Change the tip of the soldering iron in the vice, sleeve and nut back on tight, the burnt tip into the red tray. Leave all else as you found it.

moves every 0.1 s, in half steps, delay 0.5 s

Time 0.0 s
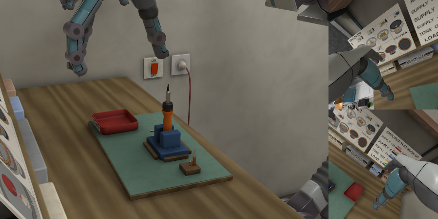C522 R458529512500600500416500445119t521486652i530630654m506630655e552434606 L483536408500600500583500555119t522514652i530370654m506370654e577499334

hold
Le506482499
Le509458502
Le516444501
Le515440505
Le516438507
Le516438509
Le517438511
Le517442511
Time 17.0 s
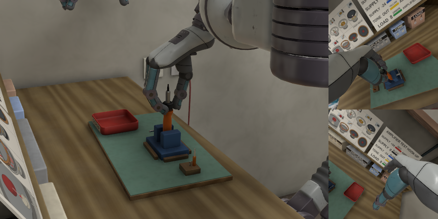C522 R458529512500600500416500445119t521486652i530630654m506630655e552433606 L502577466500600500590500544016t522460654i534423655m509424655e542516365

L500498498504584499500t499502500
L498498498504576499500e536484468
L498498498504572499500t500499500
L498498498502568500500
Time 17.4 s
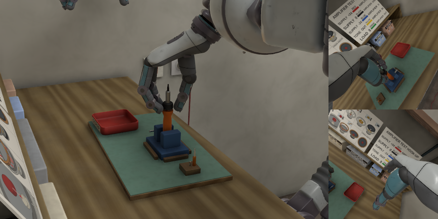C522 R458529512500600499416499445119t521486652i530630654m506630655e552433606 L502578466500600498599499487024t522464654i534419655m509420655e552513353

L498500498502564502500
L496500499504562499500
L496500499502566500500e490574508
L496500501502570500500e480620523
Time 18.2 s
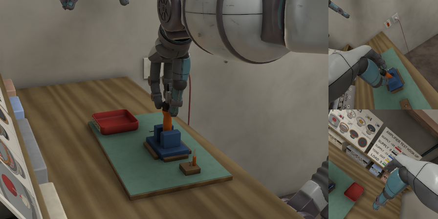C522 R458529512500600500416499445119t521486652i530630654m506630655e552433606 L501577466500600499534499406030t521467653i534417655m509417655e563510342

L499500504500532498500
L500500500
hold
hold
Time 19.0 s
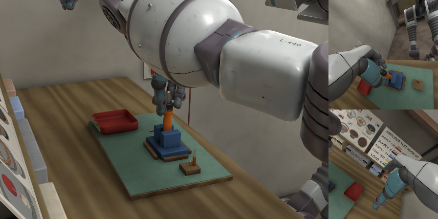C522 R458529512500600500416500445119t521486652i530630654m506630655e551433606 L501577466500600500456500410030t521467653i534417655m509417655e551534356

L500500500500498500500t500496500i500504500m501504500
Lt500495500i500506500m501505500
L500502502500496500500t500495500m500505500
L500502502500494500500t500495500i499506500m500505500
L500500500500490500500t500495500i499506500m500505500
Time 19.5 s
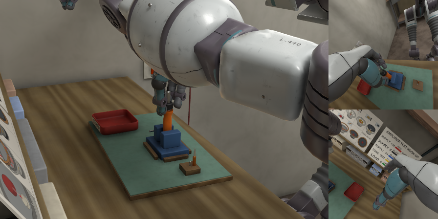C522 R458529512500600500416500445119t521486652i530630654m506630655e551433606 L501577466500600500456500410030t521467653i534417655m509417655e551534356

L500500498500482500500t500500499i500506500m500505500
L500500498500454500500t500498499i500502499m500501499
L502500500500424500500t501494498i499503498m500503498e546482447
L502498498500414500500t501488497i499504498m499504498
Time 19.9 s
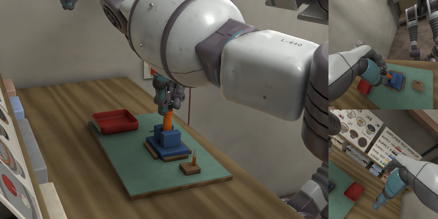C522 R458529512500600500416500445119t521486652i530630654m506630655e551433606 L501577466500600500457500410021t521463653i534422655m509421655e552534356

L502498498502418502500t502486497i499506498m499506498
L502498500502424502500i499507498
L502498500502426502500e528492476
L502498502500426502500t502489497m500507497
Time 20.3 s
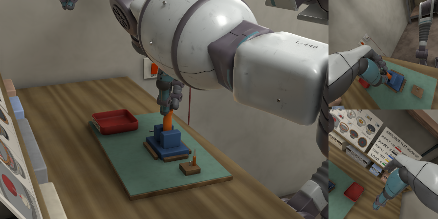C522 R458529512500600499416500445119t521486652i530630654m506630655e551433606 L501578466501600499482499402016t521461653i534426655m509425655e555534353

L502498500500424502500
L500498502500422502500
L500498502500420502500
L500500502498414500500
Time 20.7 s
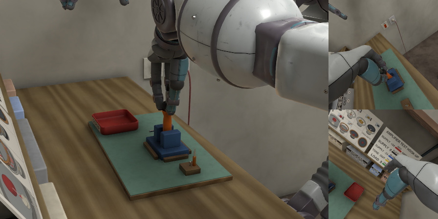C522 R458529512500600499416500445119t521486652i530630654m506630655e552434606 L501578466501600499540499408013t521459653i534426654m509425655e563528343

L500500502498406500500e441512558
L500498502498398500500
L500498502498394500500e420516595
L500498502496404501500t501493498i499504499m500504498
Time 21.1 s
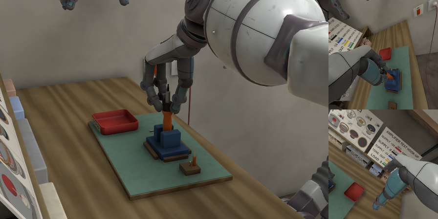C522 R458529512500600500416500445119t521486652i530630654m506630655e551433606 L502578466501600500583500445013t521459653i534427654m509425655e564529343

L500498500496442501500t500498500i500501500m500501500e454498561
Lt500501500i500499500m500499500e480478523
L502498498496504499500
L502500500498526498500t501500500i500499500m500499500
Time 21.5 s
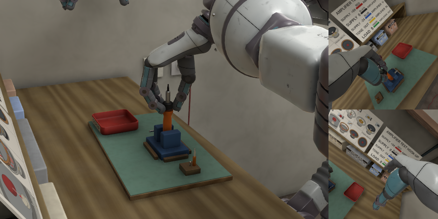C522 R458529512500600500416500445119t521486652i530630654m506630655e552433606 L502577466501600502599499512013t521459653i534426655m509425655e553533354

L500502498500562500500t500501500i500499500m500499500e542478440
L500500498500592500500t500504500i500496500m500496500
L501498496502602500500t500507500i500493500m500492500e577480410
L502498498504598501500i499494500m500494500
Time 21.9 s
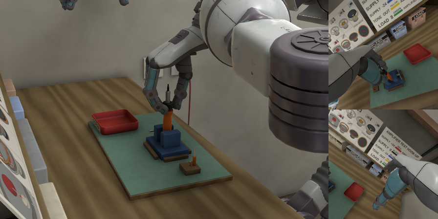C522 R458529512500600500416500445119t521486652i530630654m506630655e551433606 L502577467500600501589500545016t521461653i534425655m509424655e544534366

L500498498504590501500t500503500m500497500e561486440
L498498498504584499500
L498498498504580499500
L498498498504576501500m500501500
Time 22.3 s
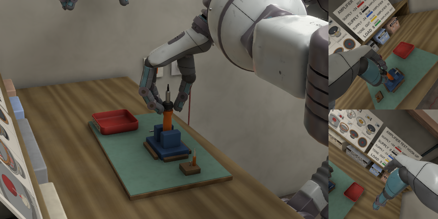C522 R458529512500600499416499445119t521486652i530630654m506630655e551433606 L502578467501600498600499497021t521463653i534422655m509421655e551529356

L498498498502572500500
L498500498502570500500
L496500501502572500500
L496500501502574498500e474560532
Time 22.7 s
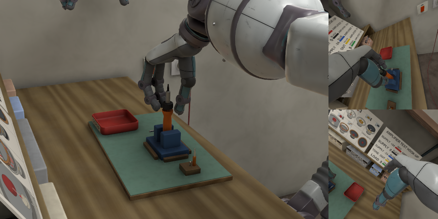C522 R458529512500600499416499445119t521486652i530630654m506630655e552433606 L502578466500600498577499437030t521467653i534417655m509416655e563525343

L496500501502578498500
L498502500500588498500
L498498502500592500500t500498500i500502500m500502500
L499500504500562498500t500494500i500506500m500506500
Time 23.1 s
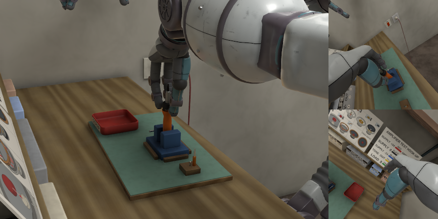C522 R458529512500600500416500445119t521486652i530630654m506630655e552433606 L502578466499600499534499406030t521467653i534417655m509417655e564524342

L498500502500522498500
L500498500500496498500t500495500i500506500m500506500
L502498498500484500500t500495500i500506500m500506500e510492488
L502500500498454500500t500495500i500506500m500506500
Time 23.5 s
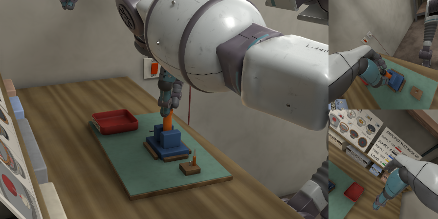C522 R458529512500600500416500445119t521486652i530630654m506630655e552433606 L501578466499600500474500404030t521467653i534417655m509417655e557535351

L502500500498424500500t500498499i500502499m500502499
L502500498502414500500t501493498i499503498m500503498e553478442
L502500498502418502500t502488496i499505498m499505497
L502500500502424502500t502487496i499507498m499507497
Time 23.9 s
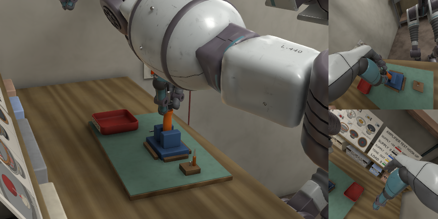C522 R458529512500600500416500445119t521486652i530630654m506630655e552433606 L501577466500600500460500408017t521461653i534424655m509424655e552536356

L504500499502426502500i499508498e528496476
L502500502502424502500m500507497
L502498502500424502500
L502498502500424500500t503488497
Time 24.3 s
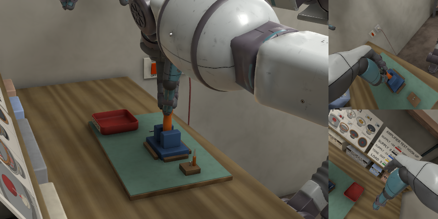C522 R458529512500600499416500445119t521486652i530630654m506630655e551433606 L501578466501600499511499401014t521460653i534425655m509425655e559532348

L502500502500422500500
L502500502498418500500
L502500502498410500500
L503500503498404500500e435514569
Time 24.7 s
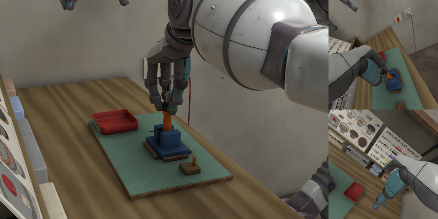C522 R458529512500600499416500445119t521486652i530630654m506630655e552434606 L501578466501600500562500422012t520459653i534427655m509426655e565530342

L503500503498398500500
L501500504496398501500t502490497i498506498m500506498e421518601
L501500504496430501500t501496499i499502499m500502499e444504573
L500500502496470501500t500500499i500499500m500499500e472484533
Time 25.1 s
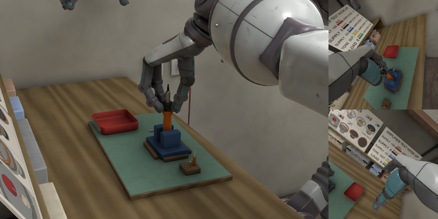C522 R458529512500600500416500445119t521486652i530630654m506630655e552433606 L501578466501600500593499462013t521459653i534426655m509426655e561532346

L502500500498498500500t501500500
L502498500498516498500t501500500i500499500m500499500
L500500500498550498500t500501500i500499500m500499500e530478451
L500500500500586500500t500503500i500498500m500497500
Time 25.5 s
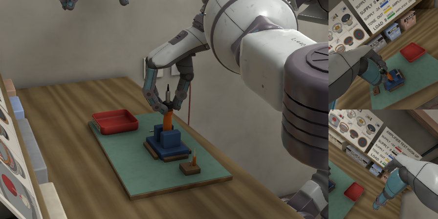C522 R458529512500600500416500445119t521486652i530630654m506630655e551433605 L502577467500600501592499540013t521459653i534426655m509426655e547537362

L502500498502602500500t500506500i500493500m500493500e576478406
L501498496502602500500t500506500i500493499m500492499
L500498498504596501500t500503500m500495499e566486435
L498498498504586501500m500499500
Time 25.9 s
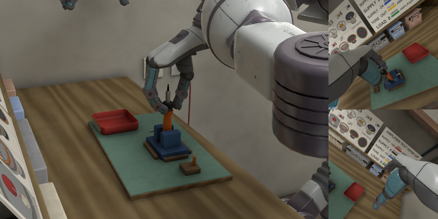C522 R458529512500600500416500445119t521486652i530630654m506630655e552433606 L502577467500600500593500537016t521461653i534424655m509424655e545535365

L497500497504580499500
L498500498504576499500
L498500498504574499500
L498500498502574500500
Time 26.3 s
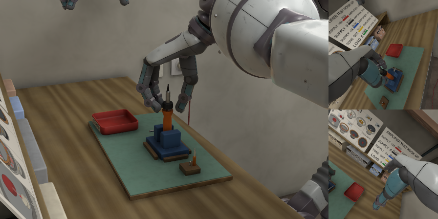C522 R458529512500600499416499445119t521486652i530630654m506630655e552434606 L502577466500600498594499466029t521467653i534418654m509417654e557529349

L498500500502574498500
L498500500502574498500e474556532
L498502500502576498500
L498502500500586498500
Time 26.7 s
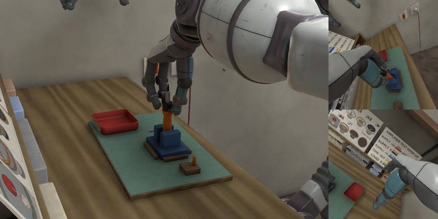C522 R458529512500600500416499445119t521486652i530630654m506630655e552433606 L502577466500600499559499419030t521467653i534417654m509417654e564526342

L497500503500592498500
L499500504500566498500
L498500502500528498500
hold
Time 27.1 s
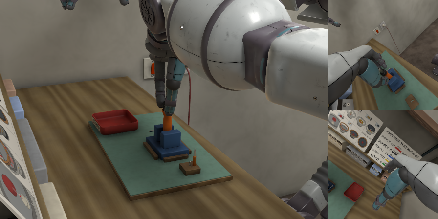C522 R458529512500600500416500445119t521486652i530630654m506630655e552433606 L501577466499600500508500400030t521467653i534417654m509417654e562531345

L502500500
hold
hold
hold
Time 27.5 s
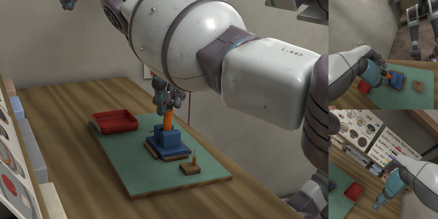C522 R458529512500600500416500445119t521486652i530630654m506630655e552433606 L501577466500600501457500410030t521467653i534417654m509417654e552537356

hold
hold
Lt500498500i499501500m500503500
L500500500500498500500t500495500i499504500m500505500
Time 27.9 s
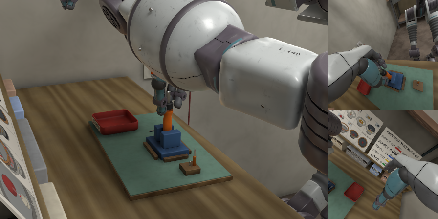C522 R458529512500600500416500445119t521486652i530630654m506630655e552433606 L501577466500600500456500410030t521467653i534417654m509417654e551537357

L500500500500496500500m500505500
L500500500500494500500t500496500i500503500m500505500
L500500500500490500500t500497500i500503500m500505500
L500500500500482500500t500497500i500503500m500505500
L502500500500454500500t500501500i500504500m500505500e529488465
L502500500500424500500i500504500m500500499
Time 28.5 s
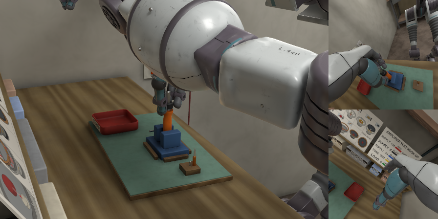C522 R458529512500600500416500445119t521486652i530630654m506630655e552433606 L501577466500600500457500410026t521465653i534418654m509419655e551537357

L502500498500414502500i500504500
L503500497500420502500t501497500i500499500m500503499
L502498500502424502500t501492498i500501499m499507498
L500500500502426502500t502487497i499503499m499509498e526492476
